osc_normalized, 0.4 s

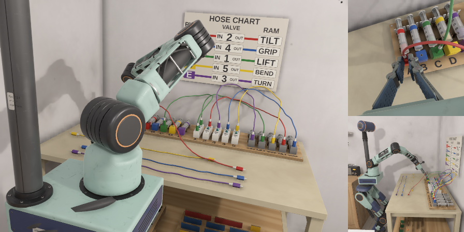R 673 164 870, 60 0 -80, 0 -100 0, 13. Camera -521 -281 1295, 92 24 -31, 28 -96 7

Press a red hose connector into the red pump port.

[0.000, 0.000, 0.000, 0.000, 0.000, 0.000, 0.60]
